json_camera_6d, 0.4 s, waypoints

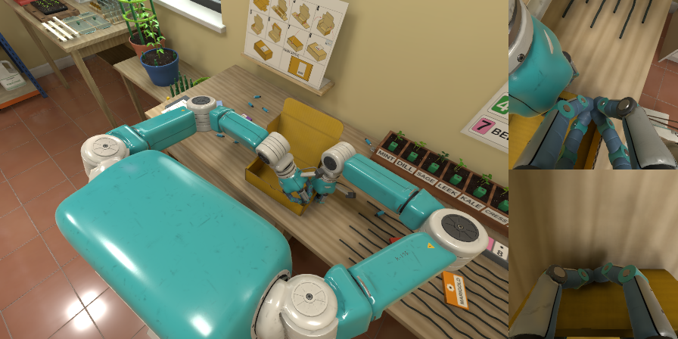R 207 88 838, -9 56 82, -99 5 -14, 12, tips 0 -7 119, 8 0 119, 0 18 118, -19 0 118. L 156 91 759, 50 67 54, 32 44 -84, 4, tips 0 9 123, 7 0 124, 0 -8 124, -4 0 121. Base. Camera 733, 3 -61 -79
{"right": {"position": [0.207, 0.088, 0.838], "rotation": [0.116, 0.826, -0.552, -0.989, 0.046, -0.140], "gripper": 0.012, "thumb": [0.000, -0.007, 0.119], "index": [0.008, 0.000, 0.119], "middle": [0.000, 0.018, 0.118], "ring": [-0.019, 0.000, 0.118]}, "left": {"position": [0.156, 0.091, 0.759], "rotation": [0.804, -0.595, -0.010, 0.316, 0.441, -0.840], "gripper": 0.004, "thumb": [0.000, 0.009, 0.123], "index": [0.007, 0.000, 0.124], "middle": [0.000, -0.008, 0.124], "ring": [-0.004, 0.000, 0.121]}, "base": [0.000, 0.000, 0.000]}

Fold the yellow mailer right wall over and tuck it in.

{"right": {"position": [0.207, 0.088, 0.839], "rotation": [0.118, 0.826, -0.551, -0.989, 0.045, -0.144], "gripper": 0.000, "thumb": [-0.001, -0.005, 0.119], "index": [0.008, 0.003, 0.121], "middle": [-0.004, 0.016, 0.117], "ring": [-0.018, 0.005, 0.118]}, "left": {"position": [0.156, 0.098, 0.771], "rotation": [0.812, -0.584, 0.006, 0.328, 0.446, -0.833], "gripper": 0.000, "thumb": [0.000, 0.005, 0.121], "index": [-0.001, 0.000, 0.120], "middle": [0.000, -0.001, 0.120], "ring": [-0.002, 0.000, 0.120]}, "base": [0.000, 0.000, 0.000]}
